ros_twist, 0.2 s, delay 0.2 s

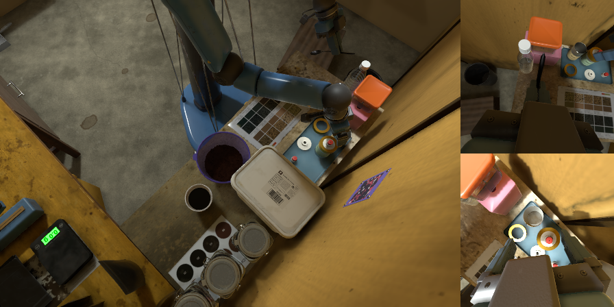R 574 -1 146, 23 27 -93, 82 -58 4, 94. L 391 216 200, 64 0 -77, 1 -100 0, 6. Base. Camera 575 -515 952, -23 24 -94, 72 70 0

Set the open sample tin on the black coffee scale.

right_twist: {linear: {x: 0.019, y: 0.044, z: -0.033}, angular: {x: -0.05, y: 0.07, z: 0.08}}
right_gripper: {position: 0.094}
left_twist: {linear: {x: 0.000, y: 0.000, z: 0.000}, angular: {x: 0.00, y: 0.00, z: 0.00}}
left_gripper: {position: 0.000}
cmd_vel: {linear: {x: 0.000, y: 0.000}, angular: {z: 0.00}}
